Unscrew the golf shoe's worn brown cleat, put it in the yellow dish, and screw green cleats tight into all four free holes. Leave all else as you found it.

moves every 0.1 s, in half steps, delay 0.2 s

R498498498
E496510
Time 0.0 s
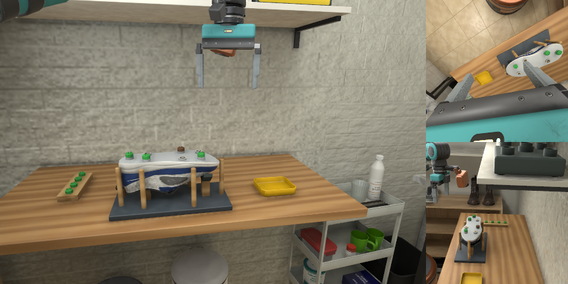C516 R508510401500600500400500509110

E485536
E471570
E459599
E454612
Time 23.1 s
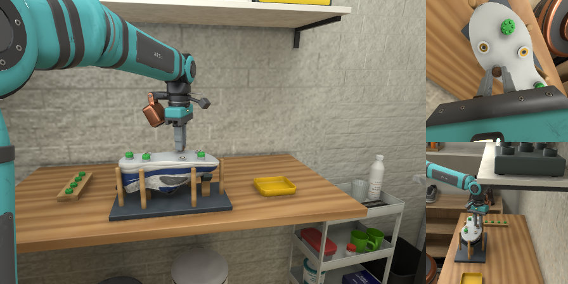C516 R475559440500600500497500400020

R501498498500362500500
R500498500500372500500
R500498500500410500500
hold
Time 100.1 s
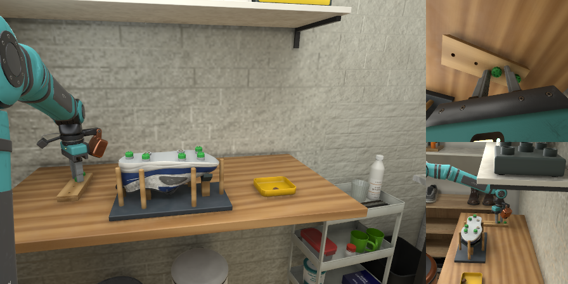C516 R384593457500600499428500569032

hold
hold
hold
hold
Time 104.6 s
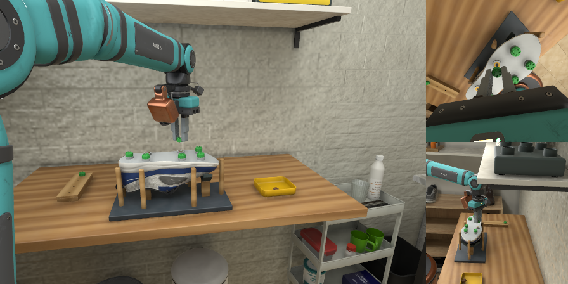C516 R475553440500600500589500455020

R499520498
R499514498500508500500
R499508498500546500500
R499502498500590500500
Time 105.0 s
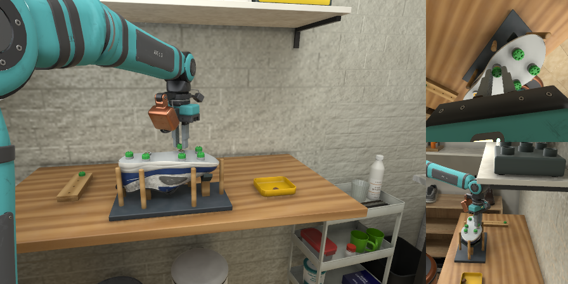C516 R475559440500600500589500455020

R498502497500624500500
R497502497501636502500
R498502496502638501500
R499502497502638501500
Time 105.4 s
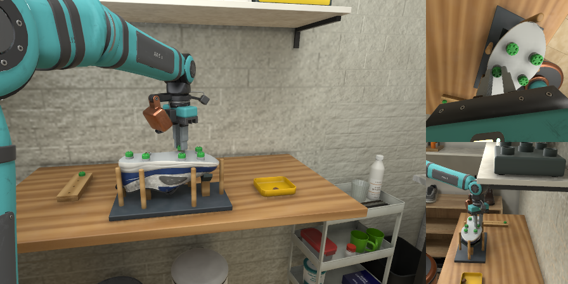C516 R476559440501600499562499422020

R499502498502636500500
R498502498502636500500
R499502496502638500500
R499502496502638499500
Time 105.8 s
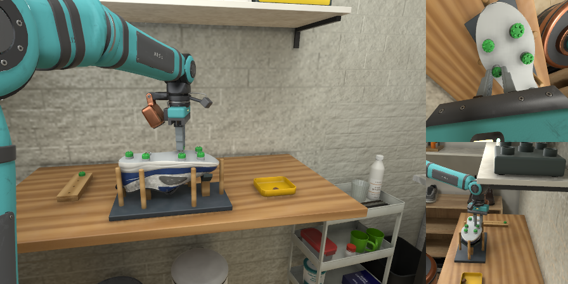C516 R476559440500600499473500404020

R498502497500638500500
R499502496500638500500
R499502497500638500500
R499500497502638501500
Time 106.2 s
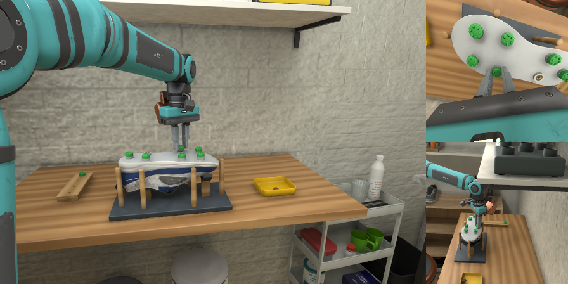C516 R476559440500600500410500456020

R498500498500636500500
R498500496500636500500
R499500496500638500500
R498500496500638500500
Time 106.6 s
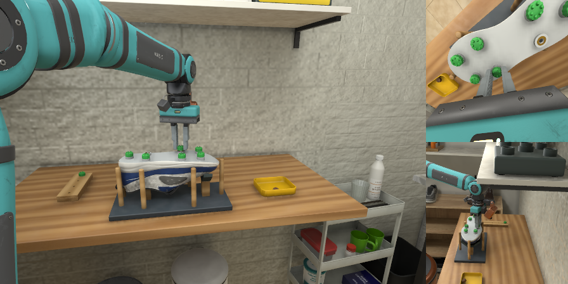C516 R475559440500600500407500537020

R497500497501638502500
R500502497500638500500
R499502497500638500500
R499502498500638502500
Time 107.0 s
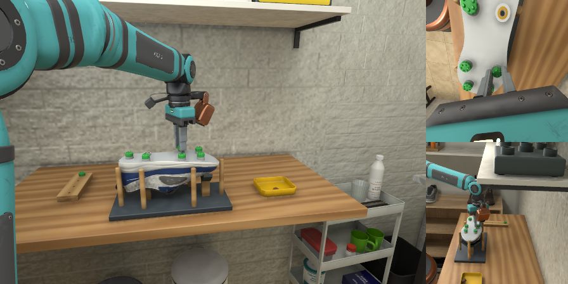C516 R475559440500600500465500594020

R498502498500636502500
R500502498500636500500
R499500498500638500500
R499500498500638500500
